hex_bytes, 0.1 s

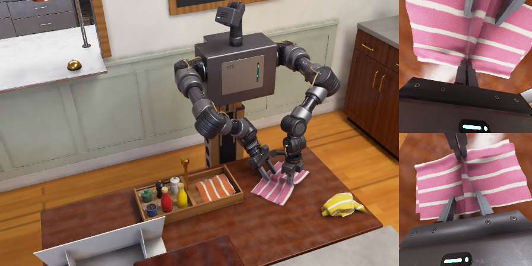R 271 1254 1438, 52 76 -39, -60 0 -80, 47. L 346 1234 1368, 0 100 0, 60 0 80, 3. Base. Camera 1272, -3 57 82, 100 4 0

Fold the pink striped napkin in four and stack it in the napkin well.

7F77FF80B800800800929800800800800800800F89800800800
